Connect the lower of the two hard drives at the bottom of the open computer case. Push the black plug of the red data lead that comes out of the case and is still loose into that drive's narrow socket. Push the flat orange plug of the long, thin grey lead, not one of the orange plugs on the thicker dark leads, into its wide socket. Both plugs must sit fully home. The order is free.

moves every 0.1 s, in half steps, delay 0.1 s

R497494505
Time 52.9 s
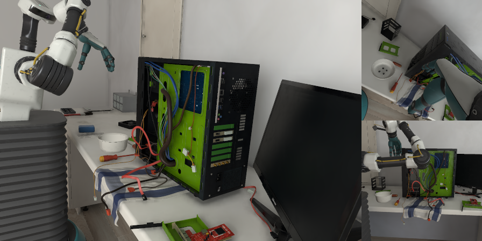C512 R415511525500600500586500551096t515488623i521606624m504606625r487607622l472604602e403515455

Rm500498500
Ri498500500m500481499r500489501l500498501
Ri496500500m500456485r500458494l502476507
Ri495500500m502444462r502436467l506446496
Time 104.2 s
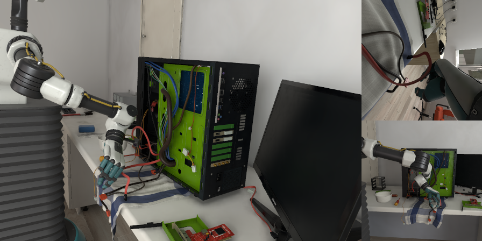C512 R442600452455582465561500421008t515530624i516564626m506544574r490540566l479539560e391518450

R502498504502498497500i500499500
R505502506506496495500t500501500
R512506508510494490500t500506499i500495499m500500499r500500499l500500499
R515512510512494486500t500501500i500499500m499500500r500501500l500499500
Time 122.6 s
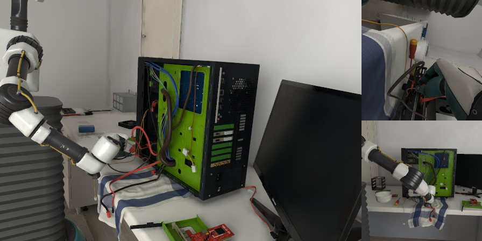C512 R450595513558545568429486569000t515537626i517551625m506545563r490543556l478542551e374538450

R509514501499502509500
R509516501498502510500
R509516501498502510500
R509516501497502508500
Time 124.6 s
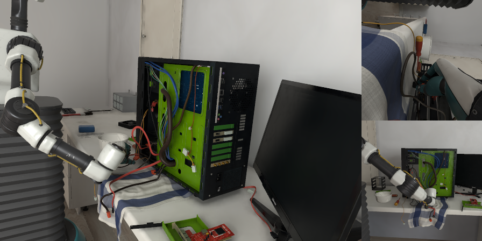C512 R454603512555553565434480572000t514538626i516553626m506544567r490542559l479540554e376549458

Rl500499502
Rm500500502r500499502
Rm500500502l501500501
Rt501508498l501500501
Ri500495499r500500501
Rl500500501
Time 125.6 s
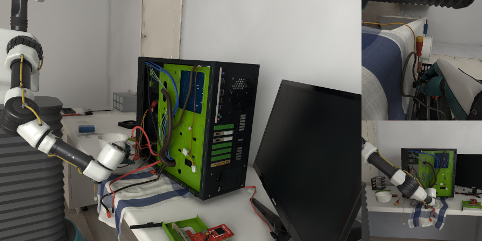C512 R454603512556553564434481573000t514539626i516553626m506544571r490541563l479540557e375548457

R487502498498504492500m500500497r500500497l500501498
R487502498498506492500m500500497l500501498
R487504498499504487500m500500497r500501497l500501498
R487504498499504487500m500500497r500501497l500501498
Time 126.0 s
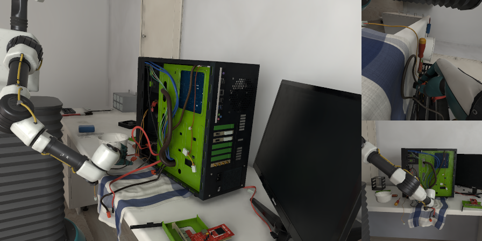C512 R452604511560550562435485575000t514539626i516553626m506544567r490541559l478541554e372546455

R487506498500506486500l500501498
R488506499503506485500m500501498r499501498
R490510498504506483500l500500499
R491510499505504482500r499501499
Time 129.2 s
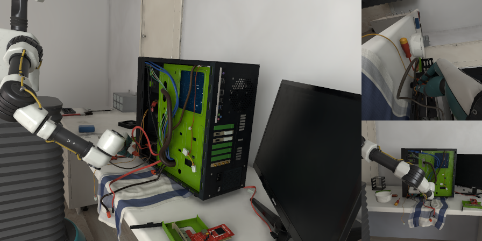C512 R453596513548567556447471580000t514539626i516553626m506545563r489543556l478542551e377536450

R505492506497502505500
R507490507497502505500
R510490507497502505500
R509490508497502505500
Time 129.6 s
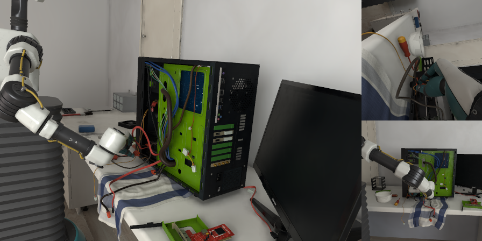C512 R454595514547569555449471581000t514539626i516553626m506545563r489543556l478542551e378536451

R509492508497502505500
R509492508498502503500
R509492508498502503500
R509494508498502503500
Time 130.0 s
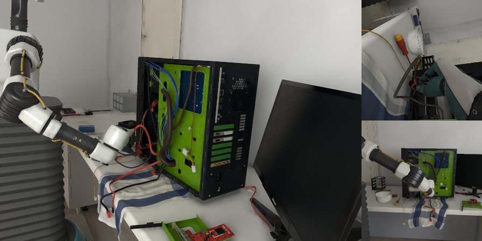C512 R456594515546572553451471582000t514539626i516553626m506545563r489543556l478542551e379537452

R509494508
R509496508
R509496508499500502500
R508496510
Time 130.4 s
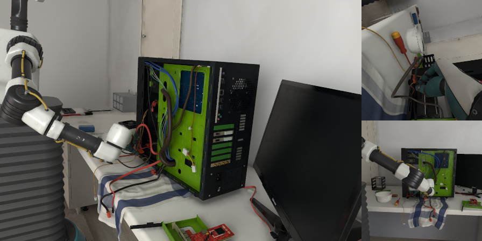C512 R458594517545573552452471583000t514539626i516553626m506545563r489543556l478542551e380539453

R509496511501500503500
R510496510
R509496508
R509498508
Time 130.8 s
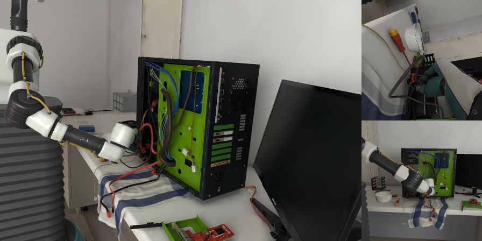C512 R460594518544573552452470583000t514539626i516553626m506545563r489543556l478542551e381542456

R509498508499502502500
R509498508
R506496509
R504498508502500501500
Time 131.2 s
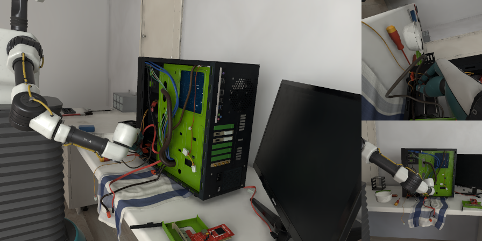C512 R462594520544574551453470583000t514539626i516553626m506545563r489543556l478542551e382545458

hold
hold
hold
hold
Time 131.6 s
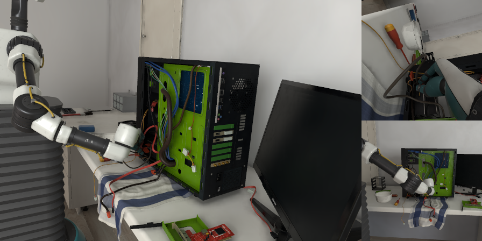C512 R463594520544573552453469583000t514539626i516553626m506545563r489543556l478542551e383546459

hold
R499498502
Re501502513
Re500502522
R499498502e500498529
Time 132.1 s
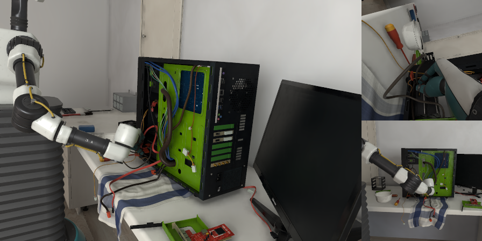C512 R463594520544574552453469583000t514539626i516553626m506545563r489543556l478542551e383546460

Re500496532
Re501492534
R499498502e503486534
Re503484534
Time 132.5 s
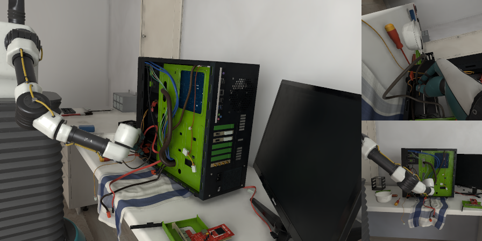C512 R463594520544573552453469583000t514539626i516553626m506545563r489543556l478542551e382545465

R499498502e506482531
Re506484526
R499496502e505486521
Re505490513
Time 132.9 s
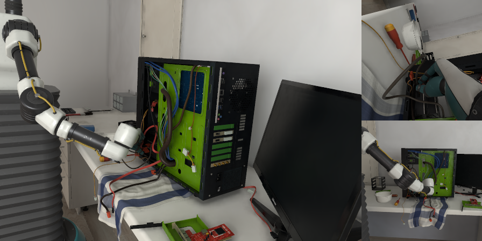C512 R463594520544573552453469583000t514539626i516553626m506545563r489543556l478542551e383541471

hold
hold
hold
hold
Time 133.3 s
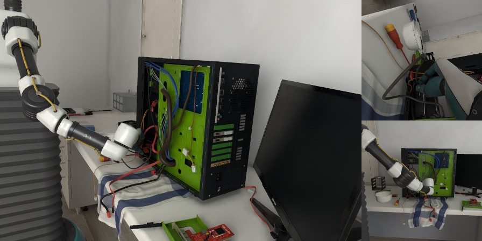C512 R462594520543573552453469583000t514539626i516553626m506545563r489543556l478542551e383540472

hold
hold
R501496503498500499500
R502498504497498498500
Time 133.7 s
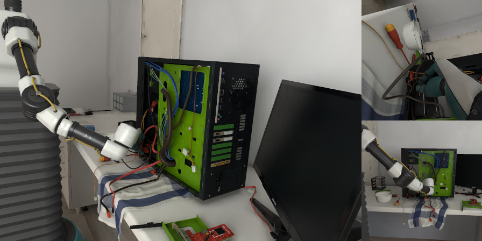C512 R462594520544573552453469583000t514539626i516553626m506545563r489543556l478542551e383540472

R503500507495494497500
R503500509493490495500
R505500511492490494500
R502502511490490493500
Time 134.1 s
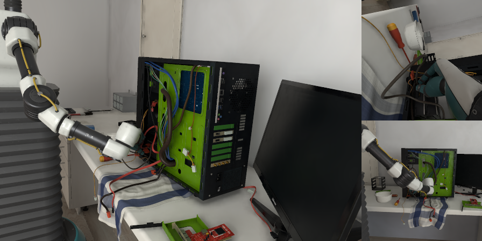C512 R463594521543574551450473582000t514539626i516553626m506545563r489543556l478542551e384540473

R500504510490492493500
R499504509492492494500
R499504509493492495500
R499506509493494495500
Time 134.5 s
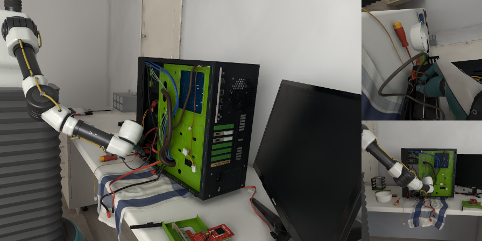C512 R463596522544575550444480580000t514539626i516553626m506545563r489543556l478542551e386540475

R497506508495494497500
R497504508495496497500
R498502506
hold
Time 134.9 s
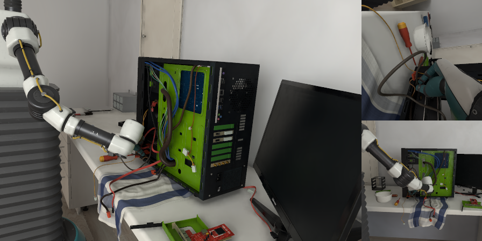C512 R463597523544575549440484578000t514539626i516553626m506545563r489543556l478542551e386541475

hold
R499500504
R499502504503498499500
R501502503508498498500
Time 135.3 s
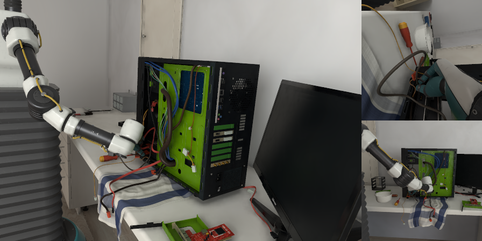C512 R463597523544576548440485578000t514539626i516553626m506545563r489543556l478542551e386541475

R502502504509498497500
R503504507508498498500
R504502508
R504500508
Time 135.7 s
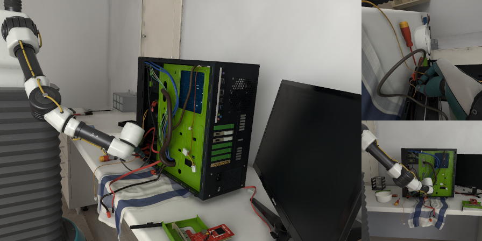C512 R463598524545572553438482577000t514539626i516553626m506545563r489543556l478542551e387541477

R504498508
R504500508500500500500
R505500506
R505500506
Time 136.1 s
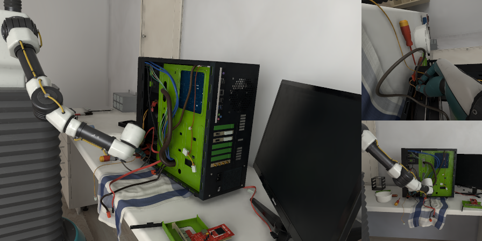C512 R464598525544572554438481576000t514539626i516553626m506545562r489543556l478542551e388542479

hold
R503498507
hold
hold
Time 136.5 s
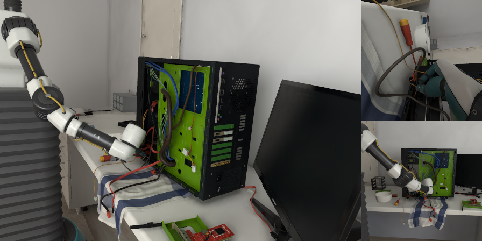C512 R464598525544572554438481576000t514539626i516553626m506545562r489543556l478542551e389542479

hold
hold
hold
R501500506500500500500
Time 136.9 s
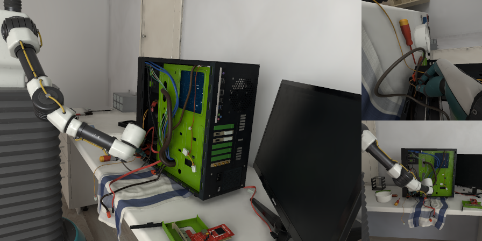C512 R464598525544572554438481576000t514539626i516553626m506545562r489543556l478542551e389542479

R503502507499500497500
R504504508
R503502509
R503500509
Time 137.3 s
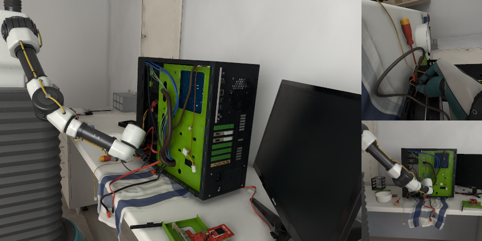C512 R465599525545571554438482576000t514539626i516553626m506545562r489543556l478542551e388542480

hold
hold
hold
hold
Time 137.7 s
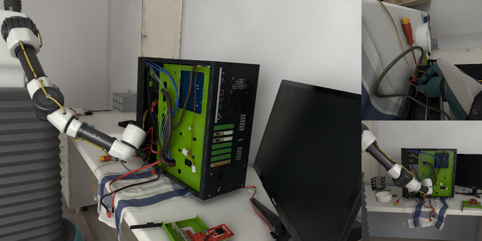C512 R465599526545571554438482576000t514539626i516553626m506545562r489543556l478542551e389542480

hold
hold
hold
hold
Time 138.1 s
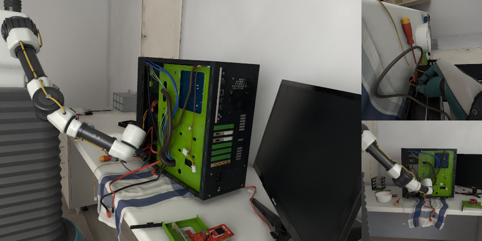C512 R465599526545571554438482576000t514539626i516553626m506545562r489543556l478542551e389542480

R503498507502504504500
R503498507507508507500
R503498507509510508500
R503498507509510508500
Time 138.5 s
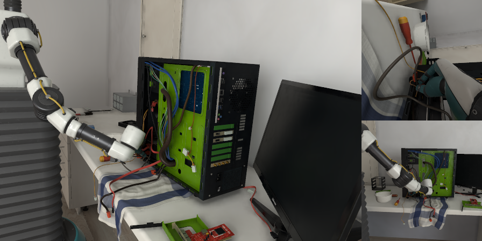C512 R465599526545571554441479578000t514539626i516553626m506545562r489543556l478542551e388542480

R502498508509510508500
R502498508509512508500
R502498508509512508500
R503498507507510507500
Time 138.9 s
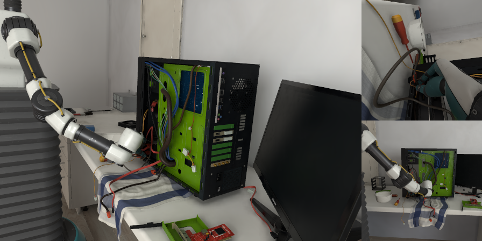C512 R465599526545570555448471580000t514538626i516553626m506545562r489543556l478542551e387543480

R503498507505508506500
R503498507504506505500
hold
hold
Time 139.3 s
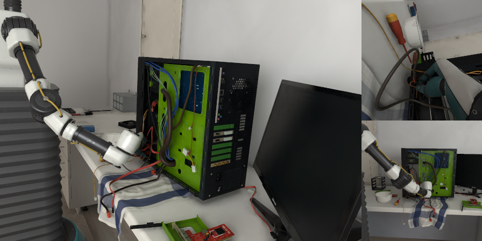C512 R465599526546570555453467582000t514538626i516552626m506545562r489543556l478542551e386544480

R503498507502500501500
R501498506
R501500506503504502500
hold
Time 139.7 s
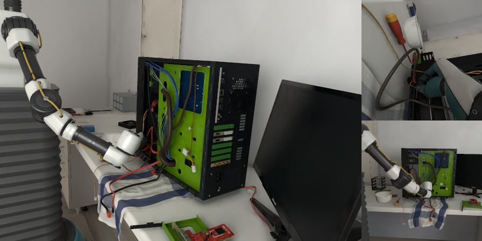C512 R465599526545570555453466581000t514538626i516552626m506545562r489543556l478542551e386544480

hold
R503500507
R504500508
R506498509
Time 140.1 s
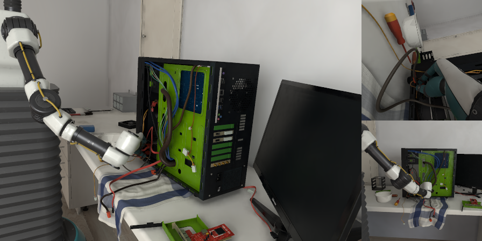C512 R465599526546570555454465582000t514538626i516552626m506545562r489543556l478542551e386544480

hold
hold
hold
R503500507498502499500
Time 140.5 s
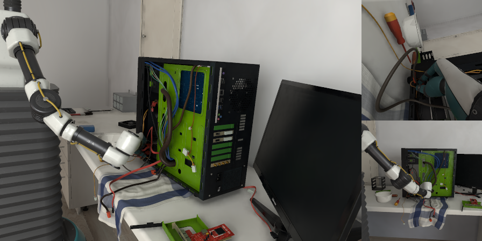C512 R465599526546570555454465582000t514538626i516552626m506545562r489543556l478542551e386544480

R501500506497502498500
R502498504
R503500502
R503500502500500500500
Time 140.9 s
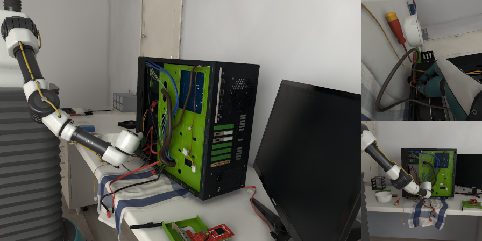C512 R465599526547570554454467583000t514539626i516552626m506545562r489543556l478542551e385544479

hold
hold
R504498505
R502496504501502496500
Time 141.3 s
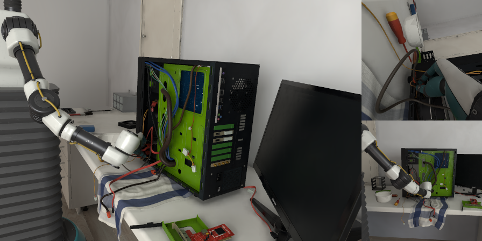C512 R465599526547570554454467582000t514539625i516553626m506545562r489543556l478542551e385544479

R501496506500502490500
R499494504502502487500
R499494504502504487500
R498494506502504487500
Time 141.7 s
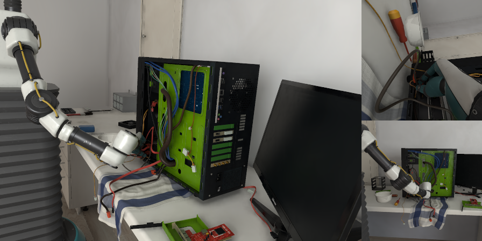C512 R465599526552566554453470583000t514539626i516553626m506545562r489543556l478542551e383545478

R498496506500504486500
R499496504500502486500
R501496506502502487500
R501494506502502490500
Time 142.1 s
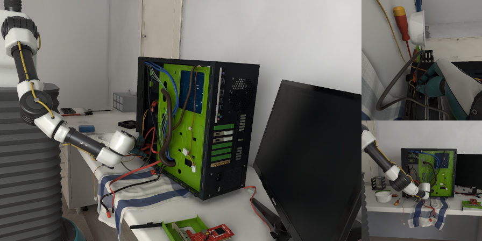C512 R465598526559561553452474584000t514539626i516553626m506545563r489543556l478542551e379545476

R500496507501502491500
hold
R501496506
hold
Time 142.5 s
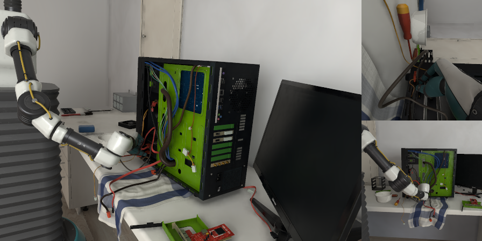C512 R465598526562558552452476584000t514538626i516552626m506545563r489543556l478542551e378546475

hold
hold
R499496502502500497500
R497496501503502495500
R497496501
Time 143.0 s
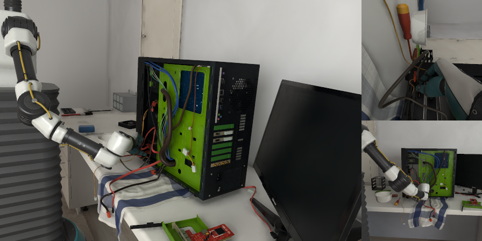C512 R465598526563557553451476584000t514538626i516552626m506545563r489543556l478542551e377546475

hold
hold
hold
hold
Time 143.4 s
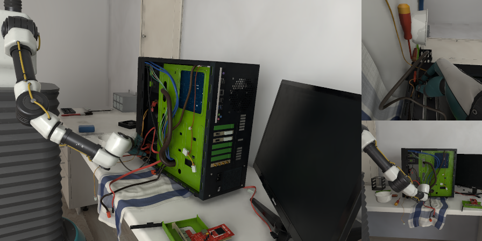C512 R465598526564556553452476584000t514539626i516553626m506545563r489543556l478542551e377546475

R499496504503500499500
R499496504504500498500
R500496507505500496500
R500496507505500496500
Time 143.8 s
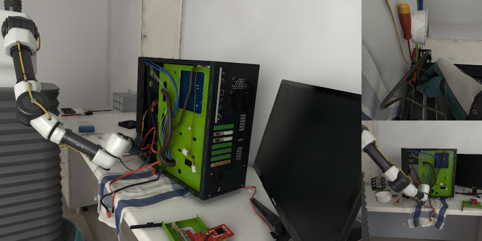C512 R465598526564555553452475584000t514538626i516552626m506545563r489543556l478542551e377546475

R502496508505500496500
hold
R504496508504500498500
R504496508
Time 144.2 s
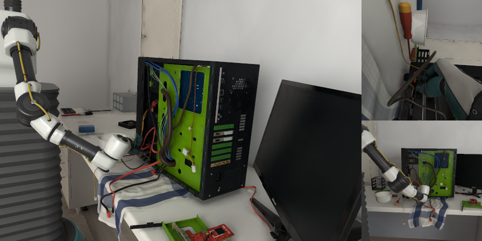C512 R465598527565552555451474583000t514538626i516552626m506545563r489543556l478542551e376547476

R504496508504498498500
hold
hold
R503496509
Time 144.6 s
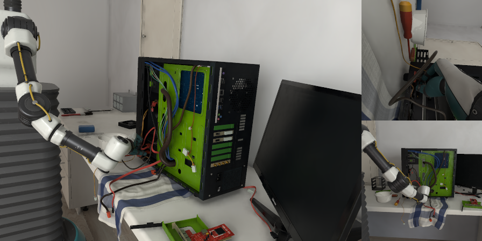C512 R465598527566550557450472582000t514538626i516552626m506545563r489543556l478542551e377547477

R498496503
hold
hold
hold
